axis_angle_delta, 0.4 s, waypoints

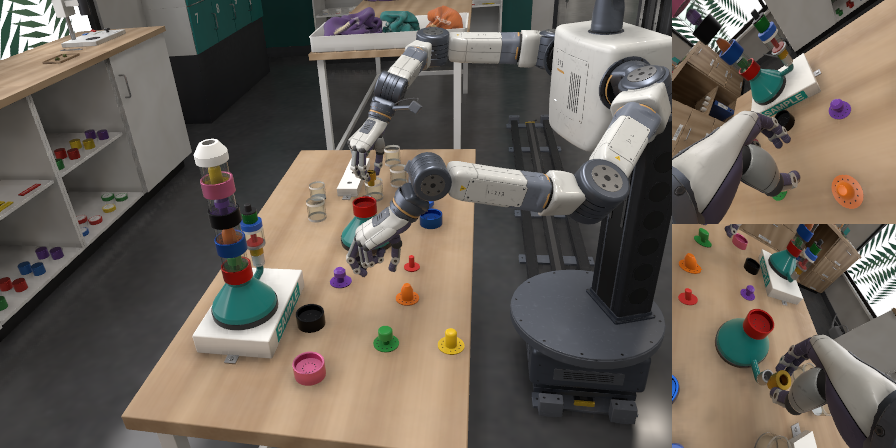R 657 13 131, 0 0 -100, 84 54 -1, 22, tips 16 29 124, 23 65 125, 6 66 125, -10 43 56, -22 42 51. L 719 416 114, 0 -1 -100, -99 11 0, 42, tips 15 -19 125, 24 -76 125, 6 -76 125, -10 -40 66, -22 -39 59. Camera 861 1354 756, -6 -87 -49, -99 13 -10

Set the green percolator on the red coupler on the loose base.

right position: 1.6 1.3 -1.8; rotation: 0.60 -0.70 -0.39 0.6; gripper: 0.7; thumb: 0.0 1.2 -0.3; index: -0.1 -0.5 -0.2; middle: 0.0 -0.5 -0.2; ring: 0.0 0.0 0.0; little: 0.0 0.0 0.0
left position: 0.8 8.5 -3.4; rotation: 0.03 0.00 1.00 14.2; gripper: 4.2; thumb: 0.0 -0.1 0.0; index: 0.0 0.0 0.0; middle: -0.1 0.0 0.0; ring: 0.0 0.0 0.0; little: 0.0 0.0 0.0
